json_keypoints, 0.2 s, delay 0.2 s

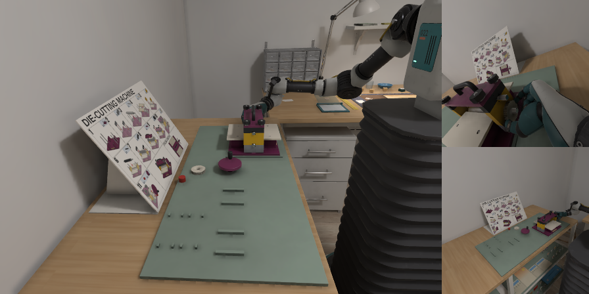R 498 -311 53, 3 91 -41, 100 -1 4, 26, tips 14 18 124, 15 72 125, 7 45 62, -10 43 56, -22 42 51. Base. Camera 539 728 455, 8 -89 -44, -100 -7 -4
{"arm": {"points": [494.6, -419.7, 102.5, 475.1, -310.3, 51.8, 521.0, -310.8, 53.9], "thumb": [14.3, 17.6, 124.4], "index": [14.9, 72.3, 125.2], "middle": [6.5, 44.8, 61.9], "ring": [-10.0, 43.1, 55.7], "little": [-21.8, 41.7, 51.0]}, "base": [0.0, 0.0, 0.000]}

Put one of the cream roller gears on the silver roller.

{"arm": {"points": [494.6, -419.8, 102.6, 470.2, -310.3, 51.8, 526.0, -310.9, 54.2], "thumb": [14.9, 10.0, 124.5], "index": [14.8, 80.6, 125.3], "middle": [6.5, 43.8, 64.9], "ring": [-10.0, 42.1, 57.7], "little": [-21.3, 41.2, 51.4]}, "base": [-0.1, -0.2, 0.000]}
